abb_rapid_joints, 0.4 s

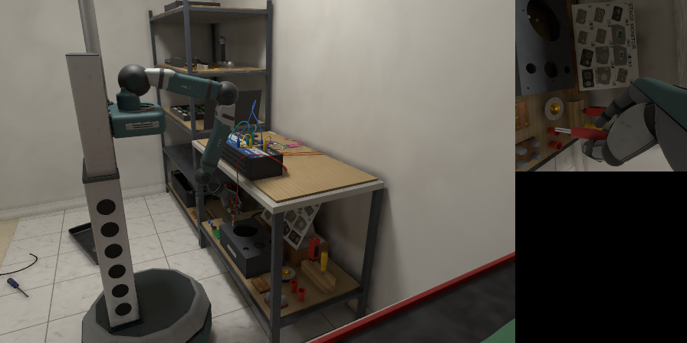R joints 7 94 110 -67 -48, 421 -61 625, 20 -48 -86, 87 49 -7, 12, tips 15 28 124, 15 66 125, 7 44 74. Torso joints 736. Base. Camera -73 -1338 1339, 40 85 -35, 91 -42 0
MoveAbsJ [7.3,93.9,109.5,-67.1,-48.1], vmax, fine, tool0;
g_MoveTo 12.1;
Set_thumb [14.8,27.6,124.3];
Set_index [14.9,65.7,125.0];
Set_middle [6.6,43.7,74.0];
Set_torso [735.8];
Set_base [0.0,0.0,0.0];

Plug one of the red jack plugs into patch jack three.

MoveAbsJ [7.0,94.8,110.9,-70.1,-47.8], vmax, fine, tool0;
g_MoveTo 12.3;
Set_thumb [14.7,27.3,124.3];
Set_index [14.7,66.0,125.1];
Set_middle [6.5,43.7,74.1];
